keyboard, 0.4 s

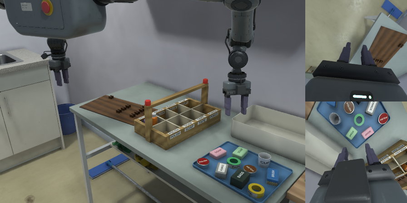R 316 474 965, 1 99 -16, -99 -1 -14, 55. L -474 454 1314, 0 100 0, 51 0 86, 34. Base. Camera 666, -1 40 92, 100 3 0

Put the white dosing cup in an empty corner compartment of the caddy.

R> d77 f19 s60 k2 e8
